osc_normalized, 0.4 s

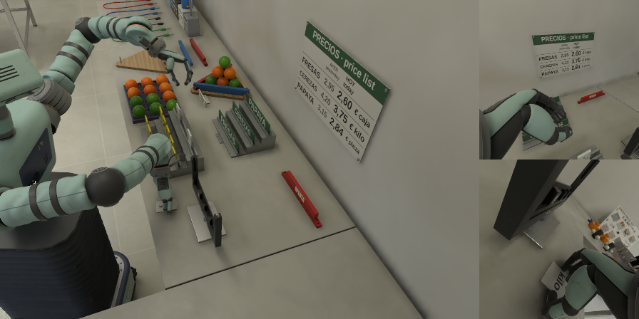R 489 -9 -3, 0 1 -100, 20 -98 -1, 25, tips 13 14 90, 13 65 90, 5 37 58. L 522 264 300, 23 -60 -77, -94 -35 0, 16, tips 13 -25 104, 18 -54 105, 3 -54 105. Base. Camera 673 -721 922, 4 71 -70, 100 -1 5

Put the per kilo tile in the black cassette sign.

[0.001, 0.003, 0.056, 0.000, 0.000, 0.000, 0.76, 0.000, 0.000, 0.000, 0.000, 0.000, 0.000, 0.000, 0.000, -0.009, 0.000, 0.000, 0.000, 0.000, 0.000, 0.000, 0.60, 0.000, 0.000, 0.000, 0.000, 0.000, 0.000, 0.000, 0.000, 0.000, 0.000, 0.000, 0.000]
